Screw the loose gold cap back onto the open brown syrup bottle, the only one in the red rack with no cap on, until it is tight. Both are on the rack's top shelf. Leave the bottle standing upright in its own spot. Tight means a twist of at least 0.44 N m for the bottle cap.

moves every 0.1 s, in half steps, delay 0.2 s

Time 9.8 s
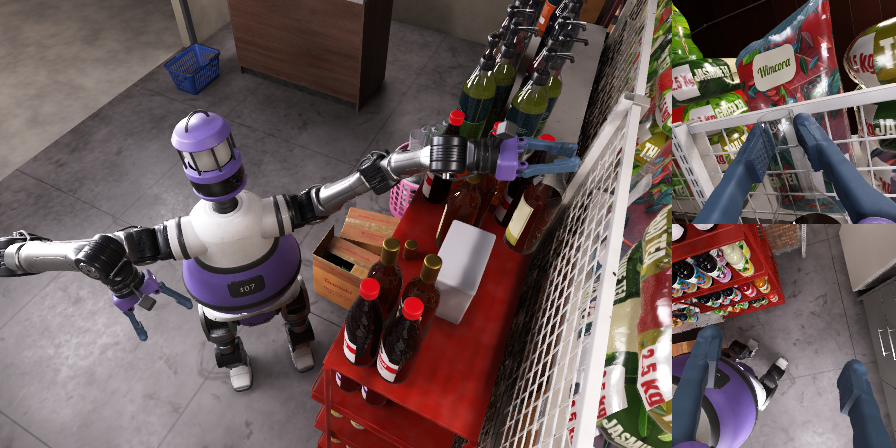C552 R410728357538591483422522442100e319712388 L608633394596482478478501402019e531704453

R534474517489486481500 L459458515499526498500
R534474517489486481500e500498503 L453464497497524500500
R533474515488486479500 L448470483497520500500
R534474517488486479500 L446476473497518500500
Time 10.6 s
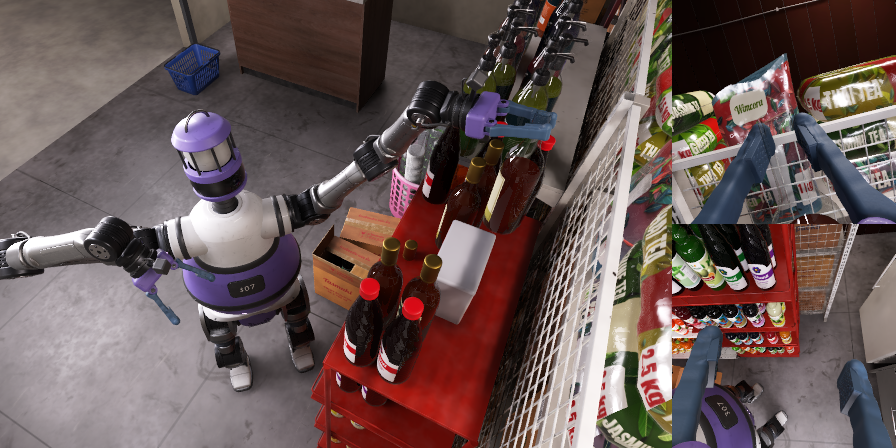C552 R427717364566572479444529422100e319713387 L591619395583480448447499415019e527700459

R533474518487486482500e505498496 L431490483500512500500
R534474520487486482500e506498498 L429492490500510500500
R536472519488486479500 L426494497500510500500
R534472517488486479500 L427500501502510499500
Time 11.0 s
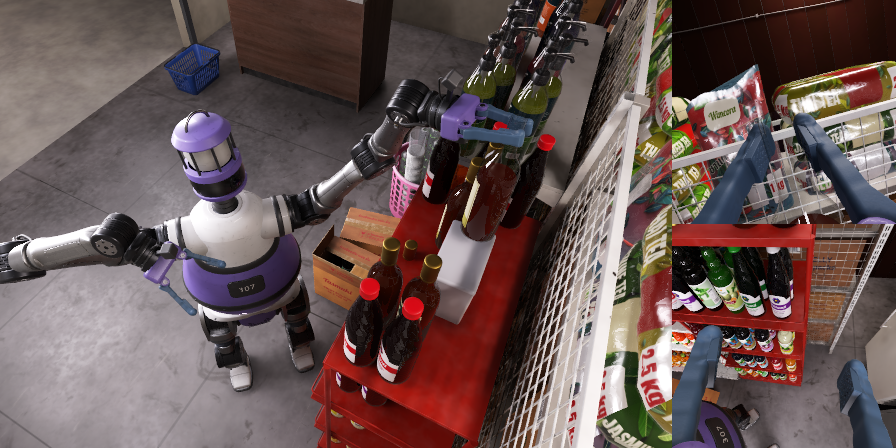C552 R435711368578560480457528414100e321713386 L577618389578481440439498421019e526698460

R533472518489486481500 L428504503502508499500e513504515
R534472520489486481500 L429508507503508500500e515510504
R536472519488486479500 L428514510501508502500e518514497
R536474519488486479500 L422520515500508500500e522516496
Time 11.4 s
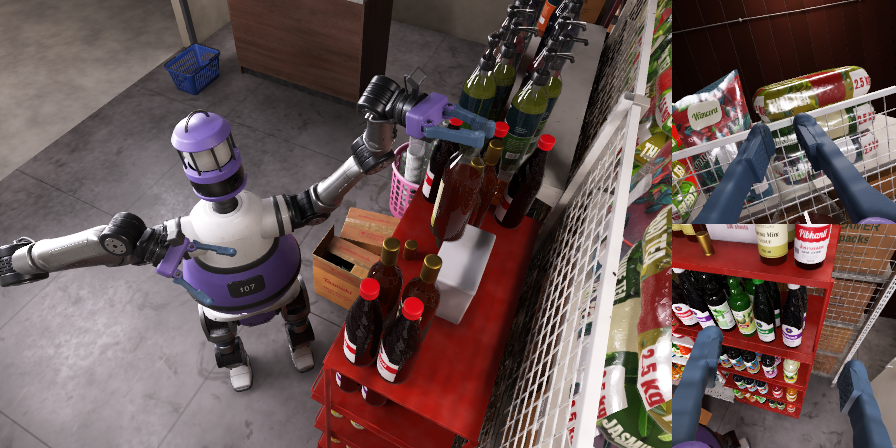C552 R444705372587546484470525408100e323714384 L561619389574482435434499425019e526698464

R533472518489486481500 L416526516500508500500e524516495
R533472518489486481500 L411532520500508500500e518514497
R534472520489486481500 L406540521501508502500
R534472520488486479500 L406544516503508500500e509508496
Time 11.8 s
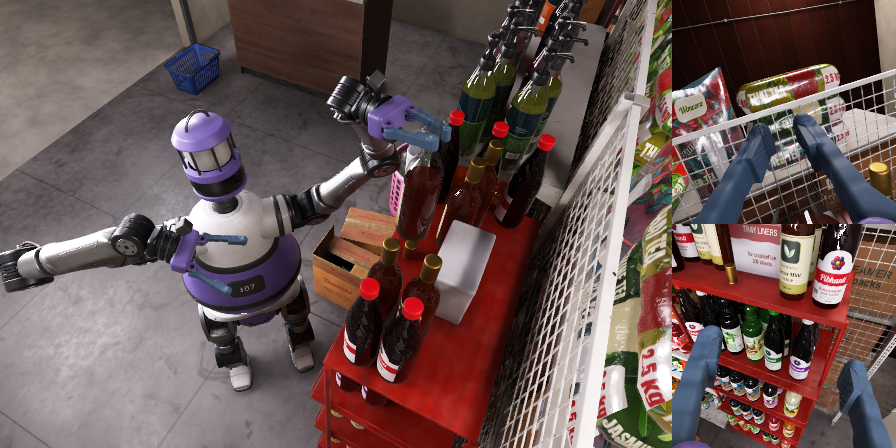C552 R452699375594532490483520403100e326714381 L544624391570484430429499430019e531701463

R533472518488486479500 L408544512502510499500e509510486
R533474518489486481500e534520468 L414548493500514500500
R534474517489486481500e544526461 L416552476500520500500
R533474515489486481500e543526464 L417554464500522500500
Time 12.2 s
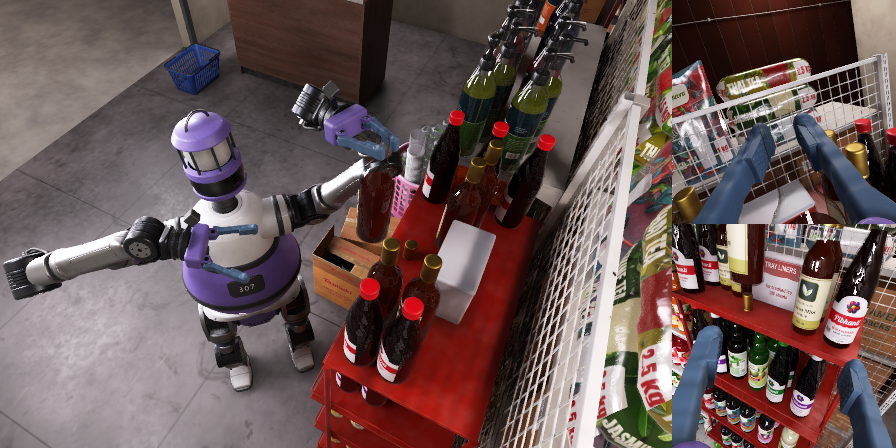C552 R460692380599517498496512401100e332715377 L523634395564485425424500435019e533703462

R530476518490488483500e543526467 L418554461502524499500
R522482514491492487500e536522474 L420550461502524499500
R511486509494494492500e524516482 L425546465500522500500
R504492505498496494500 L443534472500518500500
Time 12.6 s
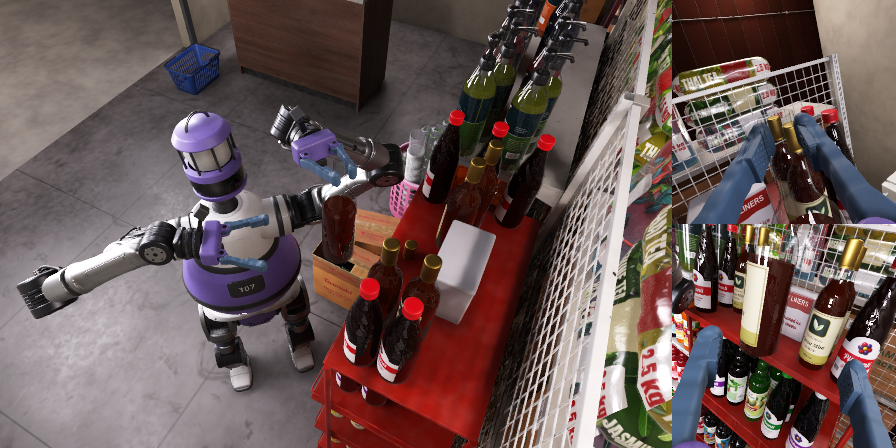C552 R468687383600504508508503400100e342721369 L504647389551485416414500448019e534705458

L463520482502512499500
R500500503500500500500 L484506494
hold
hold
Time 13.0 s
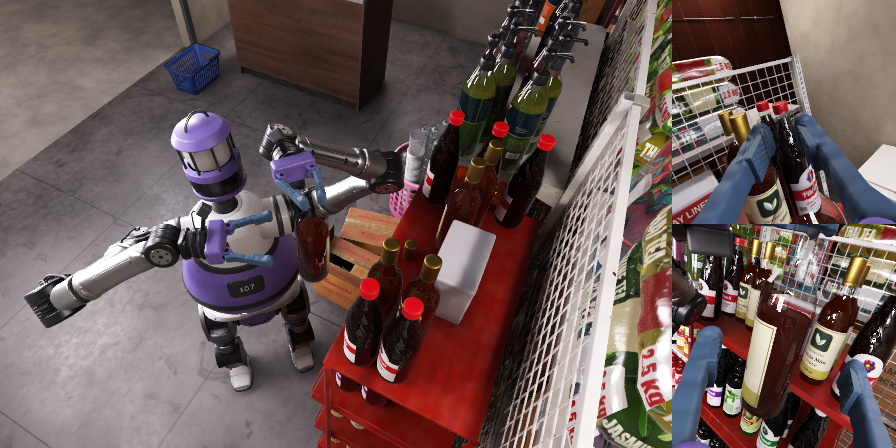C552 R469685384599500511511500401100e345723366 L491655382539485409408500460019e534706453

hold
hold
hold
hold
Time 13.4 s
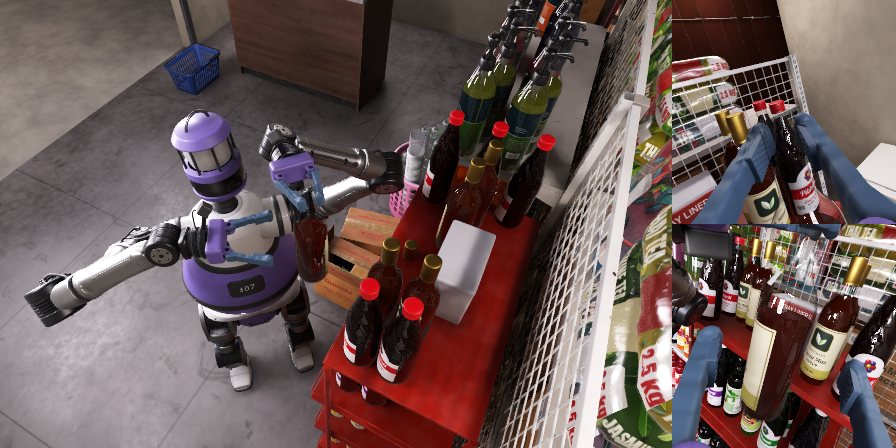C552 R470685384599500511511500401100e345723366 L491656382539485409408500461019e534706453

R498500504
L498494501
hold
L497496502
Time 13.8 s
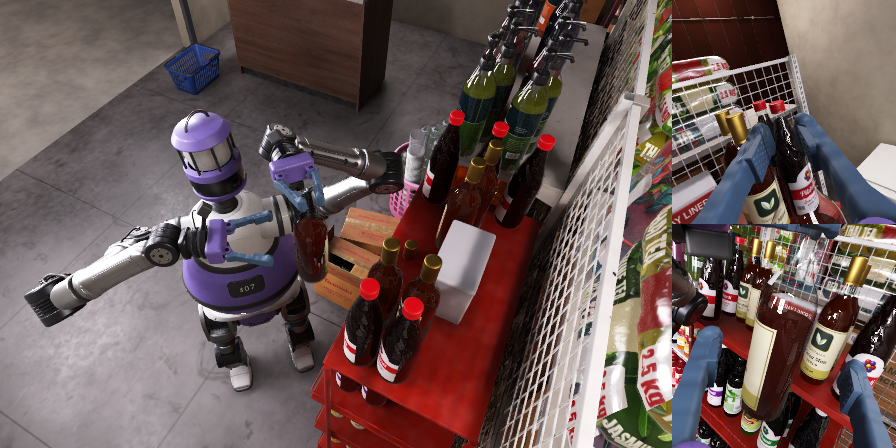C552 R469685384599500511511500401100e345723366 L491656382539485409408500461019e534706453

hold
R504498502
R511498502
R525500504
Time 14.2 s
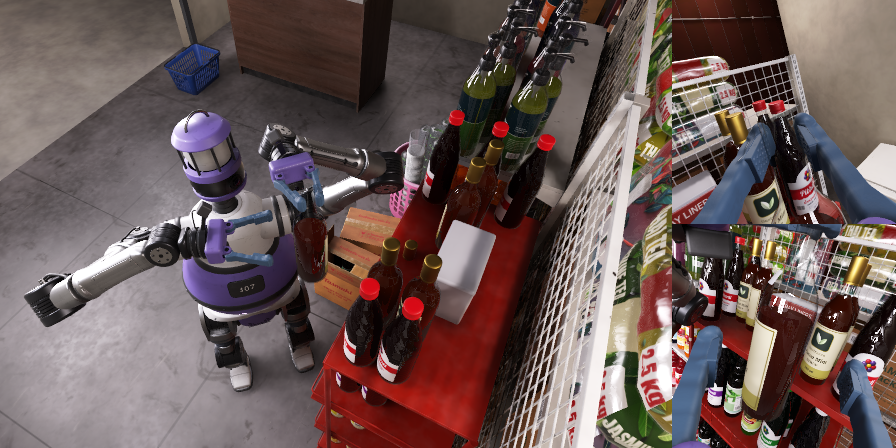C552 R469685384599500511511500401100e345723366 L491656382539485409408500461019e534706453

R541500505
R554500506
R559498507
R555498507
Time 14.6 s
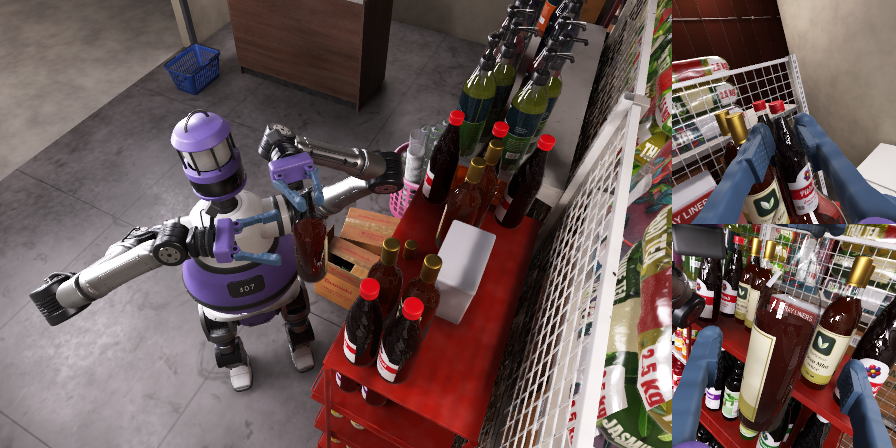C552 R475685385599500511511500401100e350721367 L491655382539485409408500461019e534706453

R549500507
R541500505
R532500504e529490509
R524498505
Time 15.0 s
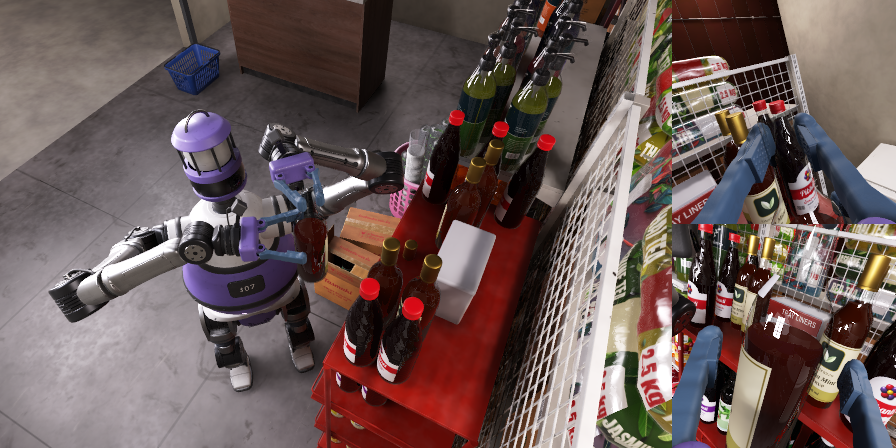C552 R488685386599500511511500401100e361719368 L491655382539485409408500461019e534706453

R515498504
R507500503
hold
hold
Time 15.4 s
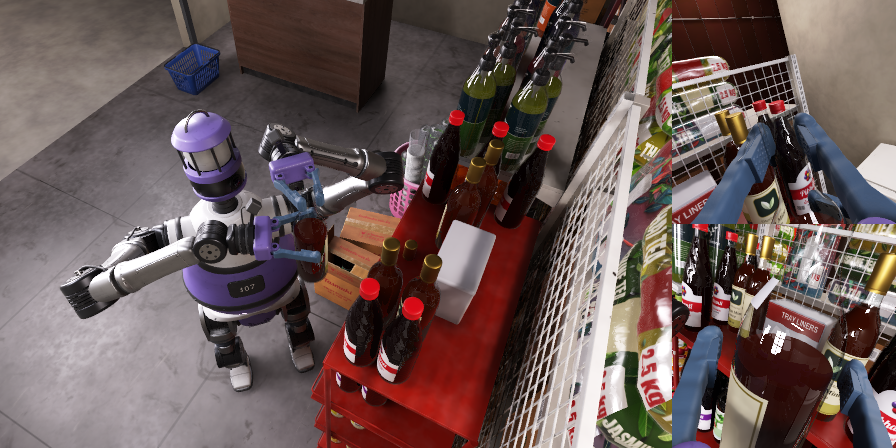C552 R494685387599500511511500401100e366718369 L491655382539485409408500461019e534706453

R498498501500500500460
R500498503500500500460
R500500503500500500460
R498500501500500500460
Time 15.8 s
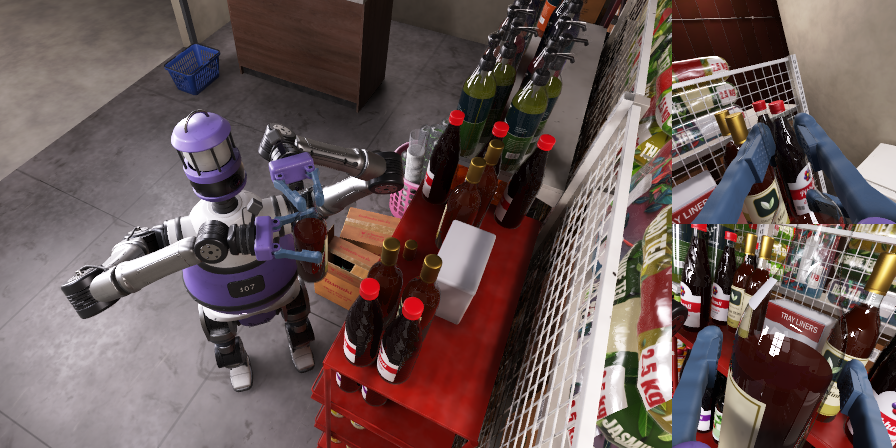C552 R494685387599500511511500401095e366718369 L491655382539485409408500461019e534706453

R499500498500500500490
R499500498500500500490
R498500501500500500490
R498500501
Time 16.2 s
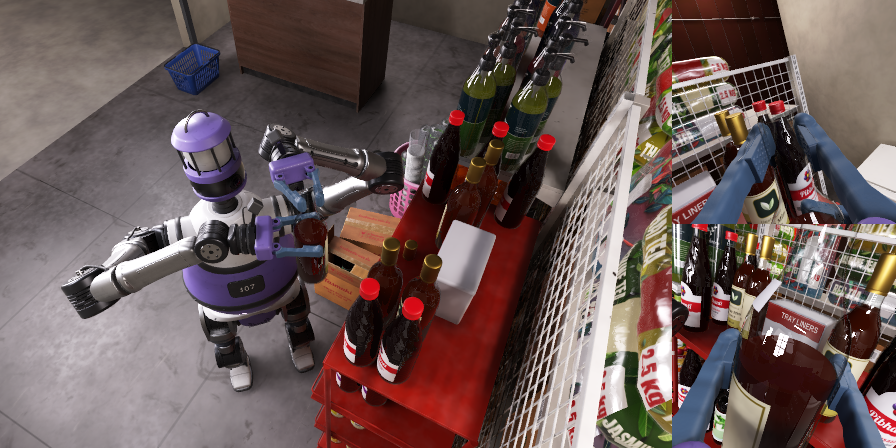C552 R494685387599500511511500401072e367718369 L491656382539485409408500461019e534706453

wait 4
L500498503500500500540
L500498503500500500540
L500498503502500499540
L497502500503500500537
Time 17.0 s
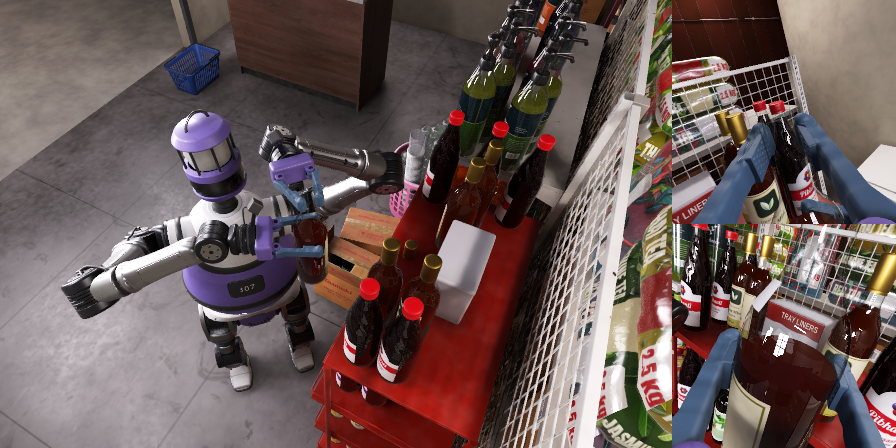C552 R494686387599500511511499401072e367718369 L491656382539484409408499461020e534706453

hold
L497502500
L500502500502500499500
hold
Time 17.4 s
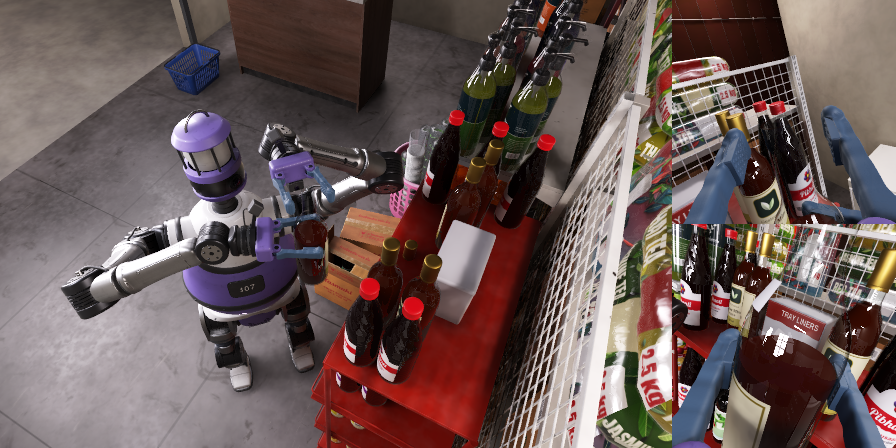C552 R494686387599500511511500401072e366718369 L491655383539485409408499461064e534706453

L496498505
L492492516
R497500502 L486486532500500503500
R497510502 L485480548499498506500
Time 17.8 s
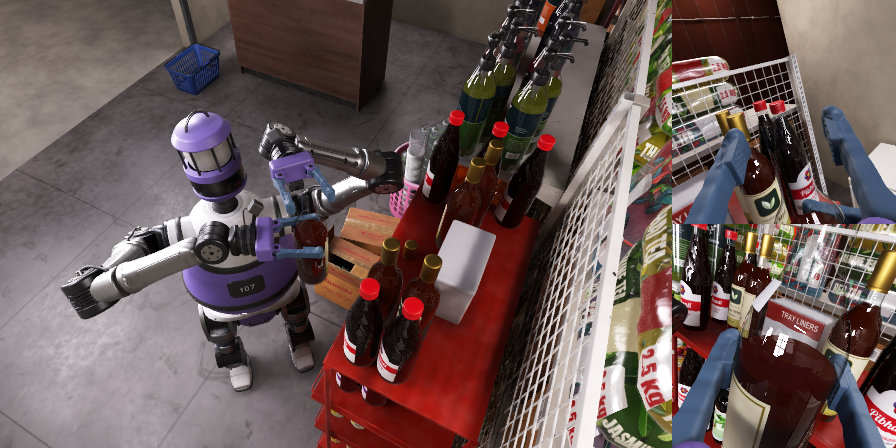C552 R494686387599500511511500401072e366718369 L491655383539485409408500461064e534706453

R500526503 L496488552499494516497
R500542503 L517510544499490530500
R500554500 L538530532497486544500
R500560500e480490507 L555542522497482554500
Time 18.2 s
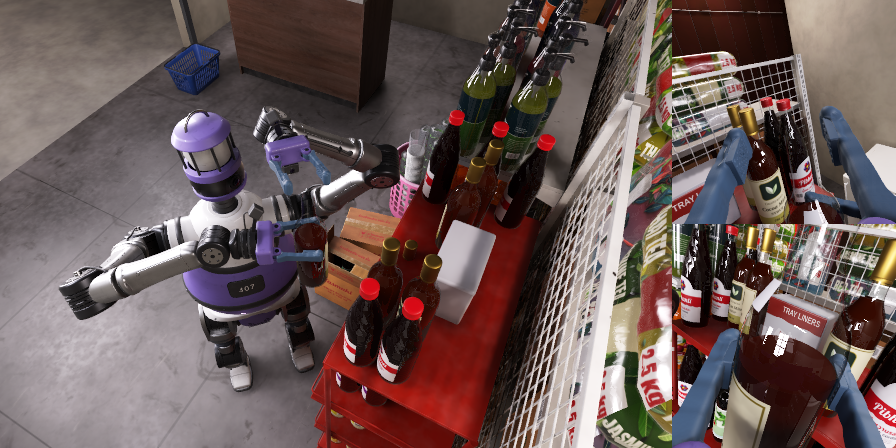C552 R494691387599500511511500401072e365718368 L489653393543488410410491458061e532703456

R500558500e482480516 L559548514497480557500
R501554504e484456536 L555548507497480554500e515510507
R503552508500498503500e489422574 L552546504497480551500e513506518
R500556507e501424580 L553548501497478554500e513506515
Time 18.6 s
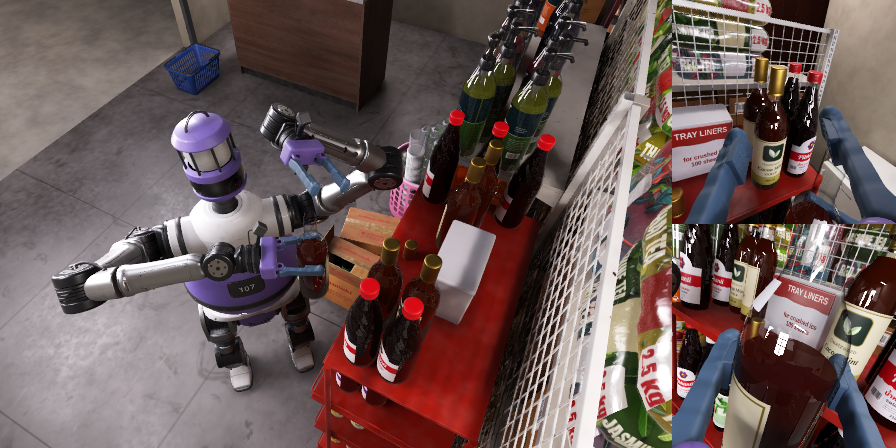C552 R494704386599500511511500401072e361716370 L501662397555506417427457448061e534705456

R500558503500500500500 L556554499497476557500e514508517
R500560500 L555556490497476557500e515506524
R500560497 L552558487498474558500e512506523
R501560502 L549556489498472558500e511508519
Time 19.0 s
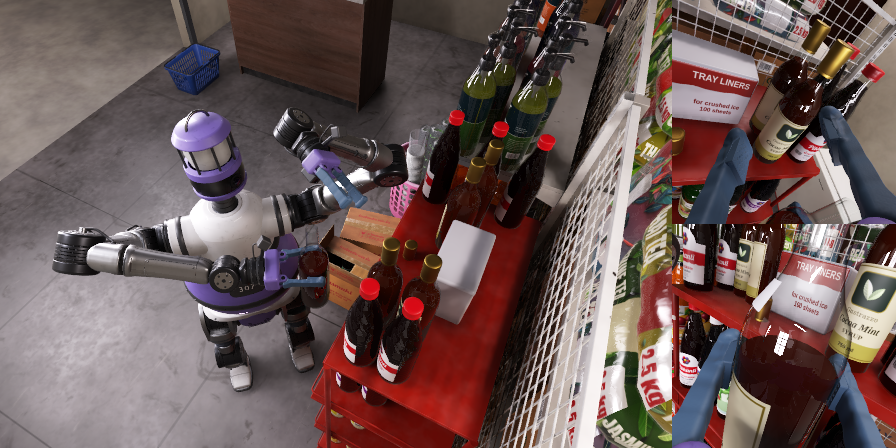C552 R495718387599500512512500401072e361702384 L514674396561529427460431439061e537707460

R502560503 L547556493498472556500e512510513
R501560502 L546554496498472556500e514510512
R501560502500498500500 L544554496500470554500e514512509
R501560502 L540554498501468553500e511510509
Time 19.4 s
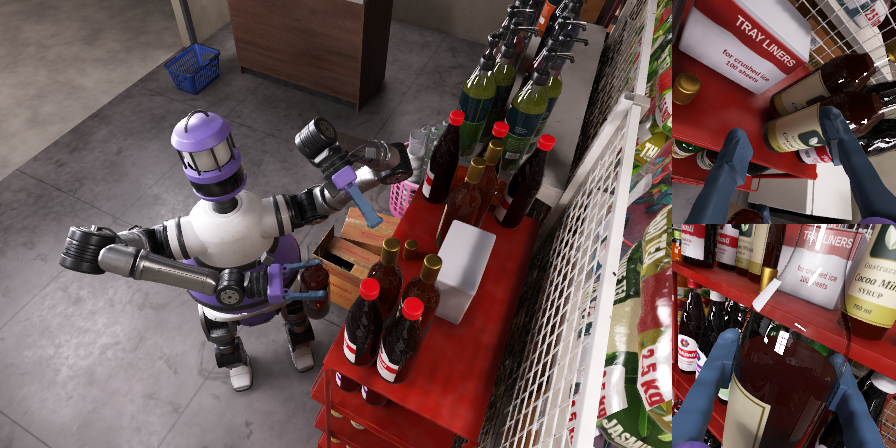C552 R495732386599500512512500401072e366701386 L525686394557554439506423437061e540709464

R502558499 L540552501501466553500e511512509
R501560502 L538548505503466552500e511510512
R501558502 L536548509506466553500e509508513
R501556502498498501500 L532544514507464551500e509508516
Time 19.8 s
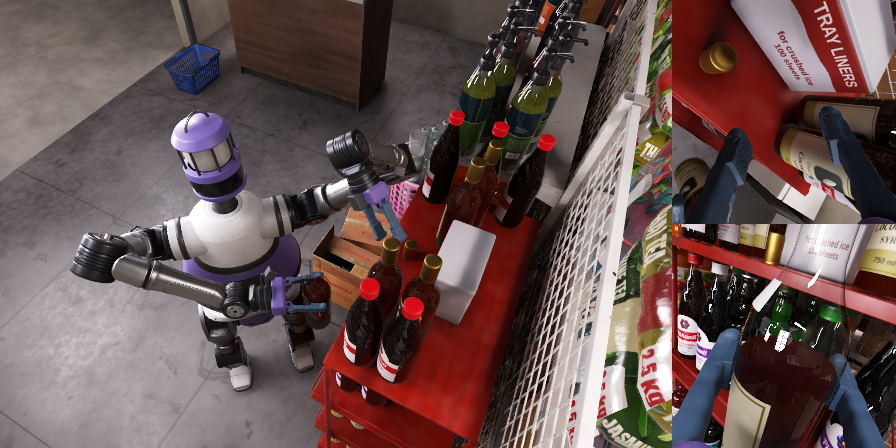C552 R496746386599500513513500401072e372704383 L534698393543576452552435444061e543711466

R501552502e530514493 L532542517508464549500e507506517
R500538500e525506504 L528538519510464547500e504504519
R500520503e516500506 L525532521510466542500e502502516
R500504503e506498505 L517522517507476530500e501502512
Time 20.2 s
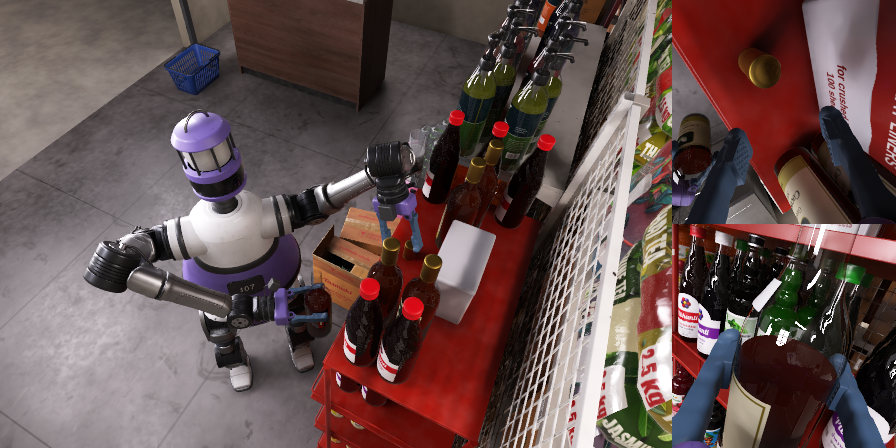C552 R496759386599500514514499401072e378708380 L542709396521592467585466460061e545713470

Re501496504 L510514510504486519500e501502509
L504506505
L500500503501498502500
hold
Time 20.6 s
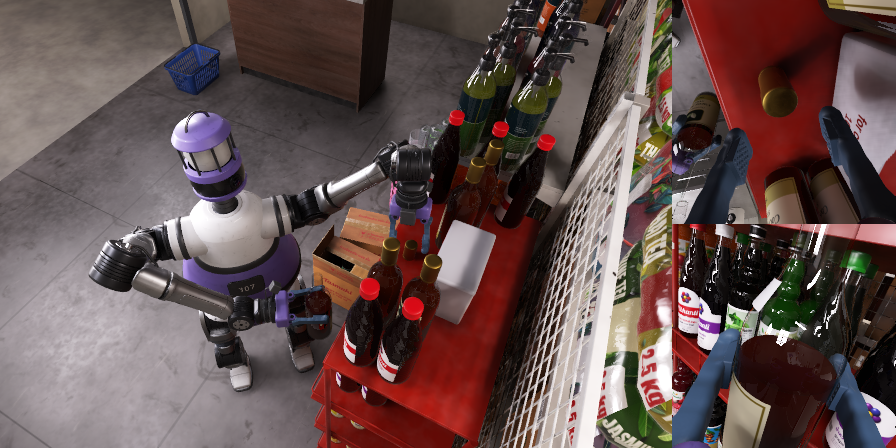C552 R496761386599500514514500401072e381709380 L546713399506596473596487474061e546714473

hold
R498496501 L501506504506498501500e497496502
L503516508511496502500e492490506
R498496501 L506528515518494504500e485484511
L510536520523492508500e479480512
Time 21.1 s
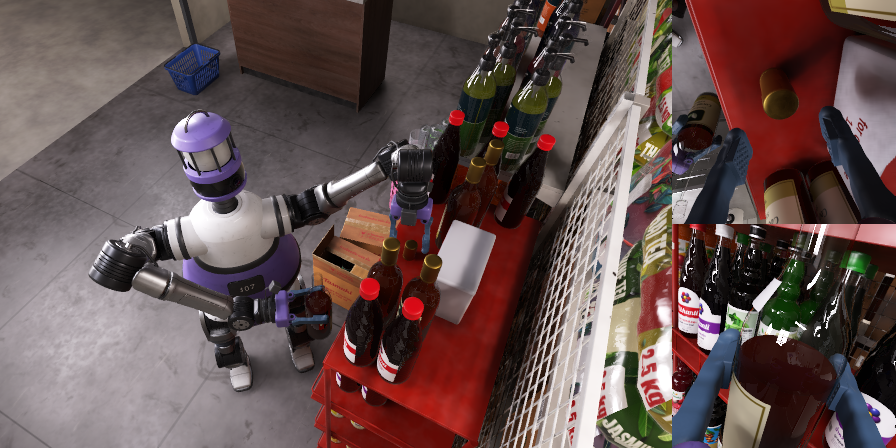C552 R496761386599500514514500401072e381709380 L546714399506597475596488475061e545713473

L508538519523492508500e477478506
L506534515522492506500e480480500
L503524510518494504500e485484496
L501512504510498503500e489490495
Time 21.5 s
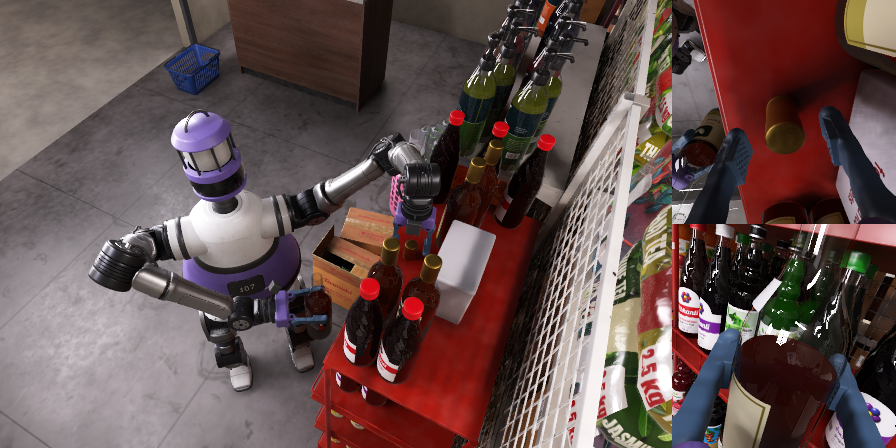C552 R496761386599500514514500401072e381709381 L548721402502600491598496478061e541709475

L500504503
hold
hold
L498500501502500499460
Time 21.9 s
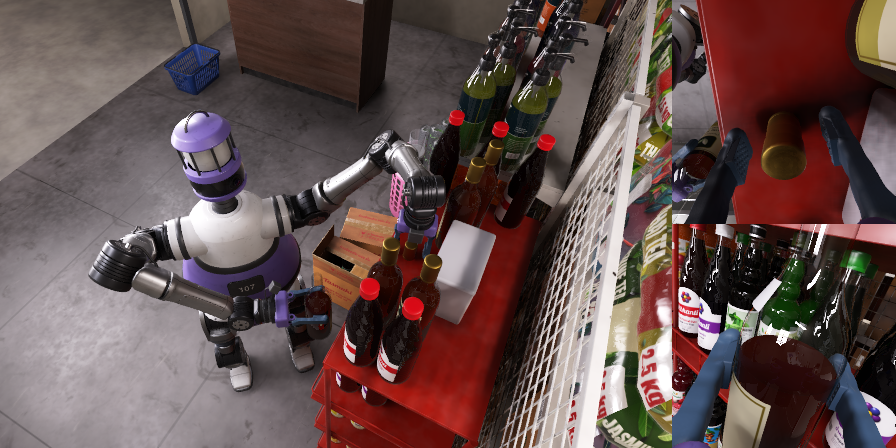C552 R496761386599500514514500401072e381709381 L549725403500600500598500481061e539707474

L498500501502500499460
L498500501500500500460
L498500501500500500461
hold
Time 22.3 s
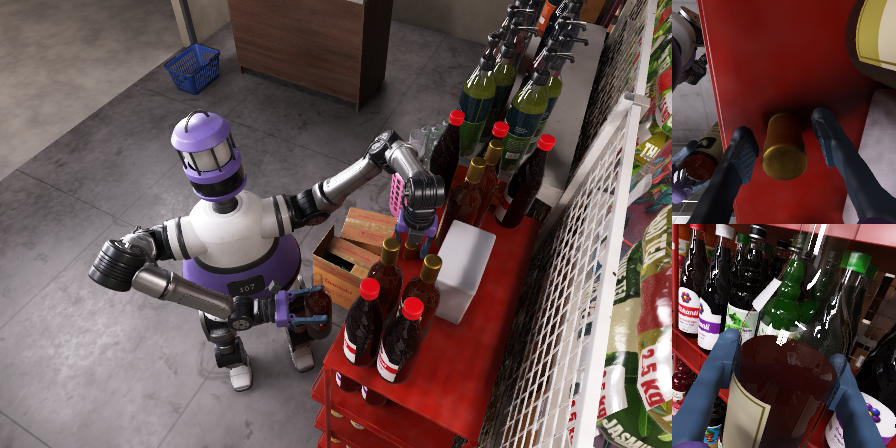C552 R496761386599500514514500401072e381709381 L548725404500600500598500481038e539707474

hold
L494494499494500502500
L486488495490500503500e509506506
L471480491487504502500e513512501
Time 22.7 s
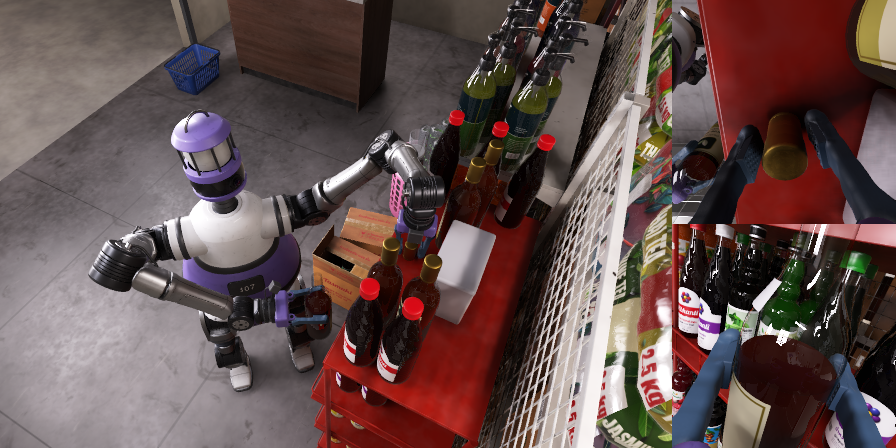C552 R496761386599500514514500401072e381709381 L548725403500600500598500481038e539707474

L455478486487508502500e514514495
L433482479491514501500
L417488474497520502500
L406492472500524500500
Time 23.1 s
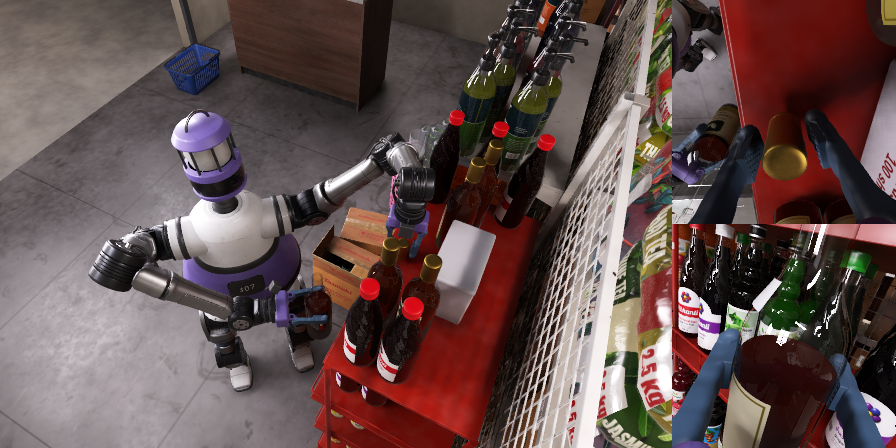C552 R496761386599500514514500401072e381709380 L541721401498600490597500476038e541709474

L403492471502526499500
L405492470504526499500
L406492472506524498500
L409492472508522497500
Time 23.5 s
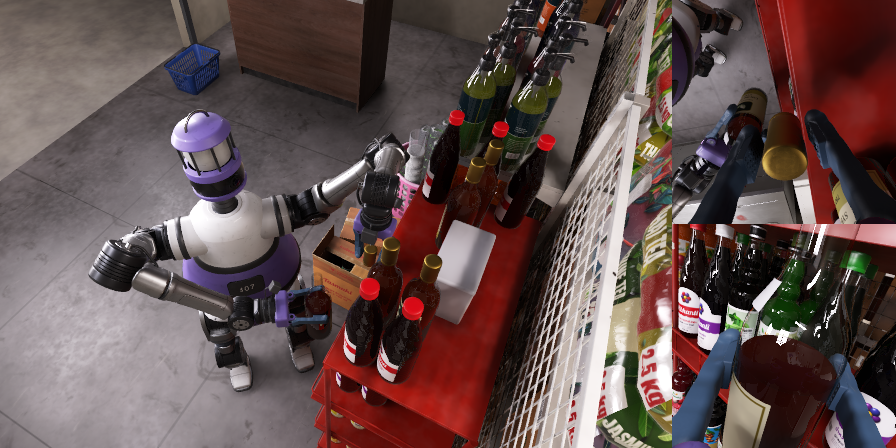C552 R496761386599500514514500401072e381709380 L520719394497600492591499459038e536705468

L409490472508522497500e438470456
L418492475508518497500e439472463
L432494480505512496500
L453498487
